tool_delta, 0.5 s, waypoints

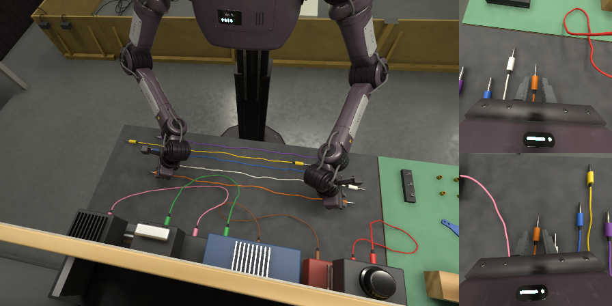R -337 851 365, -57 82 1, 1 0 100, 27. L 327 853 239, 57 82 -9, -16 0 -99, 25. Base. Camera 1731, -7 89 45, 100 7 0

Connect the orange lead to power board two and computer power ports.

R492502513500499502500 L493500510500500500500 B500500500
